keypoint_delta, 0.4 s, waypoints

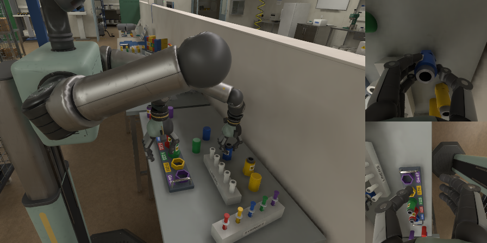R -69 501 651, 0 100 0, -96 0 -28, 57, tips 0 -38 145, 23 36 146, 0 37 147, -23 36 146. L 243 660 896, -4 100 0, 99 4 14, 37, tips 0 28 144, 23 -16 146, 0 -27 147, -23 -14 146. Base. Camera 721, 1 49 87, 100 -2 0

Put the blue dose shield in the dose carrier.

R500500500t500500500i500500500m500500500r500500500 L497465502485500498514501502t500473490i500515494m500517495r500513495
